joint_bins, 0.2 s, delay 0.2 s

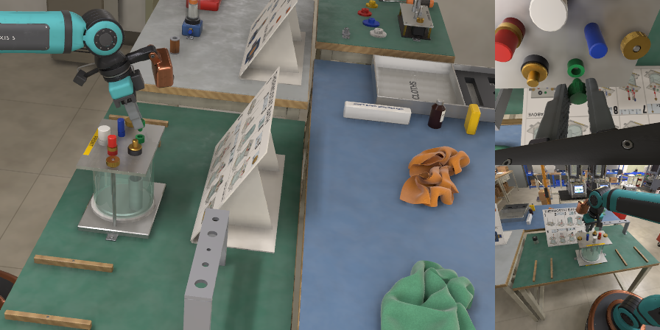R joints -8 -21 116 -5 66 14, 510 44 993, 33 -3 -94, 8 100 0, 19. Camera 334 -1427 1841, 24 80 -54, 97 -24 7

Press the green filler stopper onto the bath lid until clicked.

128 128 132 128 124 128 22
